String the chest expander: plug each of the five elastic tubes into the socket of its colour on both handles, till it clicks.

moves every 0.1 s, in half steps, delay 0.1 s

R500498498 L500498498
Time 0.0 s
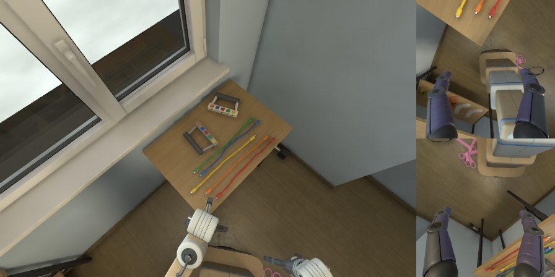C567 R566724218500600500401500517126t500426646i500574647e574676152 L492708249500600500599500483126t500575646i500426647e459670194

B500500503
B501501509
B502503519
B503505529
B504506539
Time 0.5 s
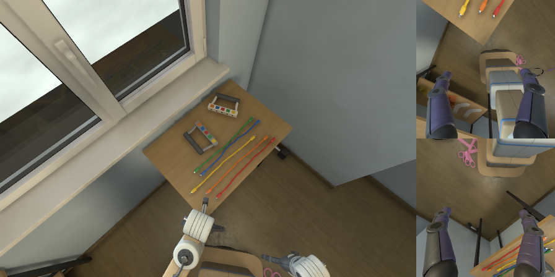C567 R563724220500600500401500513126t500426646i500574647e573676155 L488708249500600500599500487126t500575646i500426647e457670193

B505507547
B505508556
B505509562
B506511569
B507511573
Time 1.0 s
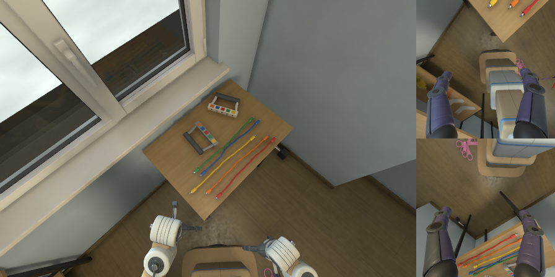C567 R544724232500600500400500493126t500426646i500574647e568676168 L465708245500600500600500506126t500575646i500426647e447670185

B507512577
B508512581
B508512582
B508513582
B507513583
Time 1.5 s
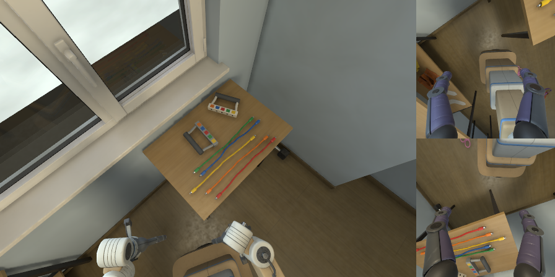C567 R513724242500600500406500465126t500426646i500574647e554676187 L433708231500600500594500535126t500575646i500426647e433670169

B507512580
B507512579
B507511574
B506510568
B506509562
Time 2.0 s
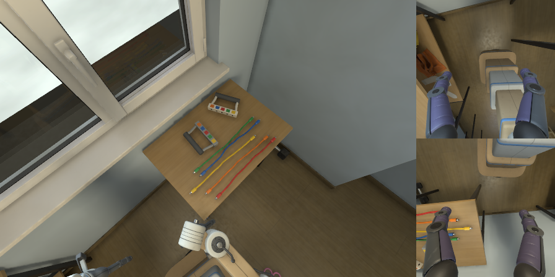C567 R481724242500600500420500440126t500426646i500574647e536676202 L407708209500600500580500560126t500575646i500426647e425670149

B505508553
B505507546
B504506537
B503505529
B501503518
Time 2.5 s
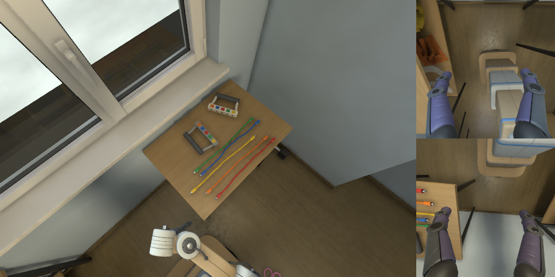C567 R462724238500600500432500427126t500426646i500574647e521676208 L395708193500600500568500573126t500575646i500426647e423670135

B501501509
hold
hold
hold
hold
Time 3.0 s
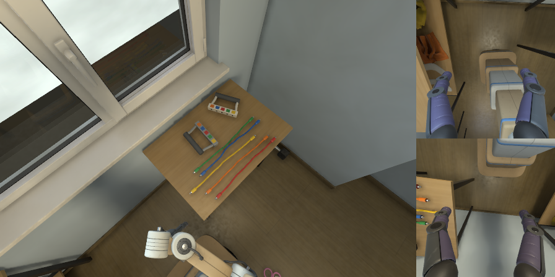C567 R459724237500600500434500425126t500426646i500574647e519676209 L393708190500600500566500575126t500575646i500426647e423670133

hold
B500497500
B500491500
B500484500
B500477500
B500470499
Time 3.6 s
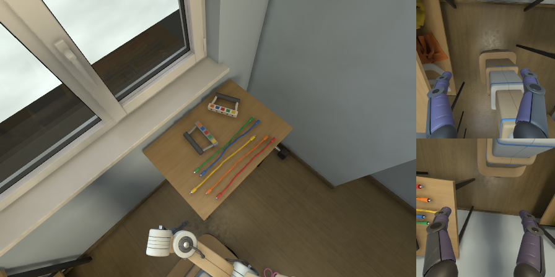C567 R461724239500600500434500425126t500426646i500574647e521676212 L395708192500600500566500575126t500575646i500426647e425670136

B499463499
B499456499
B500450499
B500446499
B499440499
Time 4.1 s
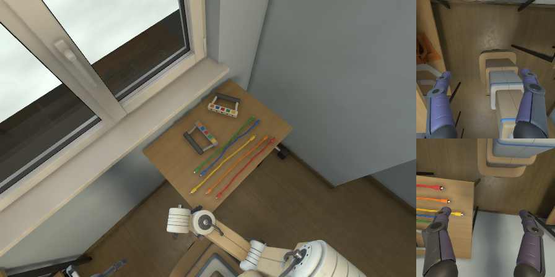C567 R475724255500600500434500425126t500426646i500574647e535676227 L409708208500600500567500575126t500575646i500426647e439670151

B499437498
B499433498
B499430498
B499429499
B500428499
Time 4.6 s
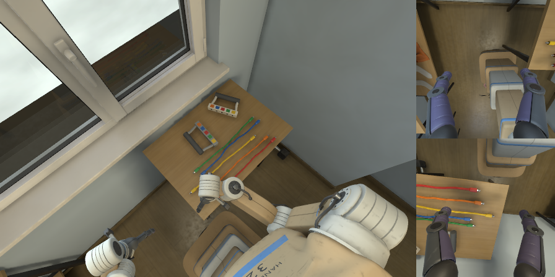C567 R499724280500600500433500426126t500426646i500574647e558676252 L433708234500600500567500574126t500575646i500426647e462670176

B500428498
B499428498
B499428498
B499430499
B499435499
